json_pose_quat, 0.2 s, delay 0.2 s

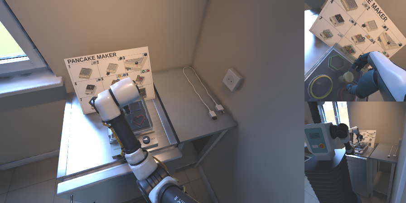R 518 -272 1004, -2 -4 -100, 93 -36 0, 43, tips 15 18 124, 24 76 125, 6 75 125, -10 41 60, -21 39 54. Base. Camera 145 -117 1503, 50 -41 -77, -63 -78 0
{"arm": {"position": [0.518, -0.272, 1.004], "rotation": [0.012, 0.824, 0.566, -0.021], "gripper": 0.043, "thumb": [0.015, 0.018, 0.124], "index": [0.024, 0.076, 0.125], "middle": [0.006, 0.075, 0.125], "ring": [-0.010, 0.041, 0.060], "little": [-0.021, 0.039, 0.054]}, "base": [0.000, 0.000, 0.000]}

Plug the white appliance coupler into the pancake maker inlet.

{"arm": {"position": [0.509, -0.313, 1.018], "rotation": [0.007, 0.750, 0.661, -0.038], "thumb": [0.016, 0.017, 0.124], "index": [0.023, 0.075, 0.126], "middle": [0.007, 0.075, 0.125], "ring": [-0.010, 0.040, 0.065], "little": [-0.021, 0.039, 0.058]}}
